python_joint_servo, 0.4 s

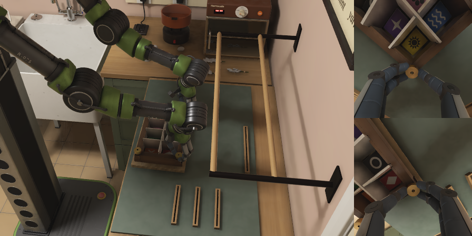R joints -7 35 44 23 -108 40, 600 -119 82, 4 -2 -100, 86 -52 4, 16, tips 0 -19 145, 12 15 146, -12 14 146. L joints -15 36 42 -23 -107 -39, 605 123 82, 3 -3 -100, -61 79 -4, 16, tips 0 17 144, 12 -16 146, -12 -16 146. Torso joints 839. Base. Camera 682 -977 1091, -7 72 -69, 99 11 1
right.servo_j([-0.123, 0.603, 0.773, 0.409, -1.891, 0.691])
right.gripper.move(0.016)
right.move_thumb(0.000, -0.019, 0.145)
right.move_index(0.012, 0.015, 0.146)
right.move_middle(-0.012, 0.014, 0.146)
left.servo_j([-0.256, 0.625, 0.735, -0.405, -1.876, -0.680])
left.gripper.move(0.016)
left.move_thumb(0.000, 0.017, 0.144)
left.move_index(0.012, -0.016, 0.146)
left.move_middle(-0.012, -0.016, 0.146)
torso.move(0.839)
base.move(0.000, 0.000, 0.000)

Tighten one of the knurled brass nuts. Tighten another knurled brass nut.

right.servo_j([-0.104, 0.555, 0.857, 0.512, -1.825, 0.912])
right.gripper.move(0.000)
right.move_thumb(0.000, 0.009, 0.130)
right.move_index(0.012, -0.006, 0.136)
right.move_middle(-0.012, -0.008, 0.135)
left.servo_j([-0.276, 0.573, 0.827, -0.509, -1.815, -0.904])
left.gripper.move(0.000)
left.move_thumb(0.000, -0.009, 0.131)
left.move_index(0.012, 0.005, 0.137)
left.move_middle(-0.012, 0.005, 0.137)
